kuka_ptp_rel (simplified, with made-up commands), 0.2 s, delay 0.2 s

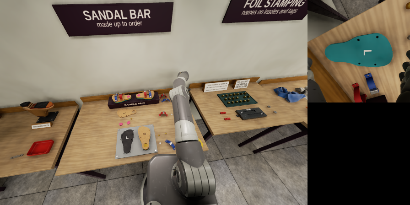R joints -3 80 -38 41 18 81 155, 804 -126 867, 0 0 -100, -94 35 0, 152, tips 0 -118 158, 30 114 162, 0 115 162, -30 115 162. Torso joints 835. Base. Camera 17 156 1701, 65 -1 -76, -1 -100 0

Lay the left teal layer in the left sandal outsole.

PTP_REL {A1 0.23, A2 0.86, A3 0.13, A4 -0.70, A5 0.22, A6 -0.36, A7 0.32}
